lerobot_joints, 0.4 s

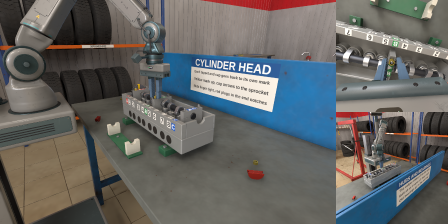R joints -5 31 -43 114 29 46 106, 452 -222 965, 0 0 -100, -33 95 0, 21. Torso joints 544. Base. Camera 78 -841 1156, 54 77 -34, 82 -57 -1
{"j1.pos": -4.8, "j2.pos": 30.6, "j3.pos": -43.2, "j4.pos": 114.3, "j5.pos": 29.1, "j6.pos": 46.3, "j7.pos": 105.7, "grip.pos": 19, "t1.pos": 543.8, "forward.pos": 0.0, "left.pos": 0.0, "turn_left.pos": 0.0}

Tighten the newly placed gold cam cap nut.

{"j1.pos": 5.5, "j2.pos": 27.0, "j3.pos": -29.6, "j4.pos": 114.1, "j5.pos": 19.0, "j6.pos": 43.7, "j7.pos": 59.3, "grip.pos": 19, "t1.pos": 543.8, "forward.pos": 0.0, "left.pos": 0.0, "turn_left.pos": 0.0}
